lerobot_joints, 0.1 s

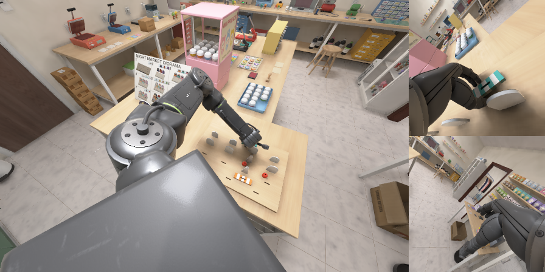R joints 12 103 15 123 78 -58 44, 480 -350 1312, 38 0 -92, 92 0 38, 81, tips 13 -10 103, 18 89 104, 3 90 105, -11 90 102, -24 88 86. L joints 76 47 -119 99 28 -68 121, 515 286 850, 4 3 -100, -78 -63 -5, 35, tips 12 -16 105, 20 -63 106, 5 -63 106, -8 -34 55, -17 -33 50. Torso joints 812. Base. Head 57 54. Camera 93 61 1473, 32 50 -80, 84 -55 0
{"right_j1.pos": 11.8, "right_j2.pos": 102.7, "right_j3.pos": 15.2, "right_j4.pos": 123.0, "right_j5.pos": 78.0, "right_j6.pos": -57.6, "right_j7.pos": 43.6, "right_grip.pos": 100, "right_thumb_x.pos": 12.6, "right_thumb_y.pos": -10.4, "right_thumb_z.pos": 103.3, "right_index_x.pos": 17.7, "right_index_y.pos": 89.0, "right_index_z.pos": 104.3, "right_middle_x.pos": 3.3, "right_middle_y.pos": 89.7, "right_middle_z.pos": 105.3, "right_ring_x.pos": -10.5, "right_ring_y.pos": 89.9, "right_ring_z.pos": 102.2, "right_little_x.pos": -23.7, "right_little_y.pos": 87.9, "right_little_z.pos": 85.7, "left_j1.pos": 75.7, "left_j2.pos": 46.9, "left_j3.pos": -118.9, "left_j4.pos": 98.9, "left_j5.pos": 28.1, "left_j6.pos": -68.3, "left_j7.pos": 121.5, "left_grip.pos": 43, "left_thumb_x.pos": 12.1, "left_thumb_y.pos": -15.7, "left_thumb_z.pos": 104.8, "left_index_x.pos": 20.2, "left_index_y.pos": -62.6, "left_index_z.pos": 105.9, "left_middle_x.pos": 5.3, "left_middle_y.pos": -63.1, "left_middle_z.pos": 105.8, "left_ring_x.pos": -8.1, "left_ring_y.pos": -33.8, "left_ring_z.pos": 55.1, "left_little_x.pos": -17.5, "left_little_y.pos": -33.0, "left_little_z.pos": 49.7, "t1.pos": 812.1, "forward.pos": 0.0, "left.pos": 0.0, "turn_left.pos": 0.0, "pan.pos": 56.9, "tilt.pos": 53.5}

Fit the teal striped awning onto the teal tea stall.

{"right_j1.pos": 11.7, "right_j2.pos": 102.8, "right_j3.pos": 15.2, "right_j4.pos": 123.0, "right_j5.pos": 78.0, "right_j6.pos": -57.5, "right_j7.pos": 43.6, "right_grip.pos": 100, "right_thumb_x.pos": 12.5, "right_thumb_y.pos": -10.3, "right_thumb_z.pos": 103.3, "right_index_x.pos": 17.8, "right_index_y.pos": 89.0, "right_index_z.pos": 104.3, "right_middle_x.pos": 3.3, "right_middle_y.pos": 89.6, "right_middle_z.pos": 105.3, "right_ring_x.pos": -10.6, "right_ring_y.pos": 89.9, "right_ring_z.pos": 102.2, "right_little_x.pos": -23.7, "right_little_y.pos": 87.8, "right_little_z.pos": 85.8, "left_j1.pos": 75.7, "left_j2.pos": 46.9, "left_j3.pos": -118.9, "left_j4.pos": 98.8, "left_j5.pos": 28.1, "left_j6.pos": -68.3, "left_j7.pos": 121.5, "left_grip.pos": 28, "left_thumb_x.pos": 13.1, "left_thumb_y.pos": -21.6, "left_thumb_z.pos": 104.7, "left_index_x.pos": 20.2, "left_index_y.pos": -55.2, "left_index_z.pos": 105.9, "left_middle_x.pos": 5.3, "left_middle_y.pos": -56.9, "left_middle_z.pos": 105.8, "left_ring_x.pos": -8.1, "left_ring_y.pos": -33.8, "left_ring_z.pos": 54.8, "left_little_x.pos": -17.3, "left_little_y.pos": -33.0, "left_little_z.pos": 49.8, "t1.pos": 812.1, "forward.pos": 0.0, "left.pos": 0.0, "turn_left.pos": 0.0, "pan.pos": 56.8, "tilt.pos": 53.5}
